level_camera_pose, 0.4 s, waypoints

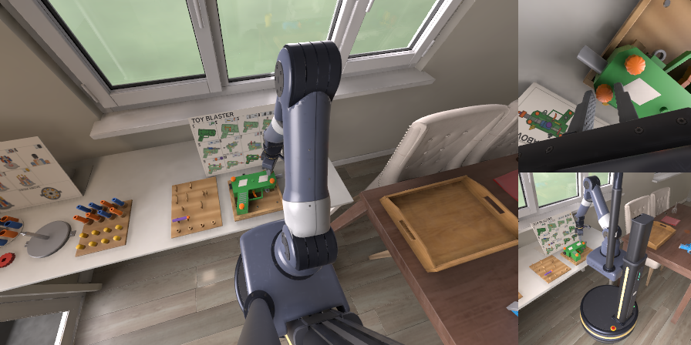R 54 694 448, 0 100 0, -38 0 -92, 29. Base. Head -13 58. Camera 1519, 0 85 53, 100 0 0
R514674362500600500462500408029 B500500500 E500500

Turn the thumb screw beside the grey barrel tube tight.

R514673362500600501493501400029
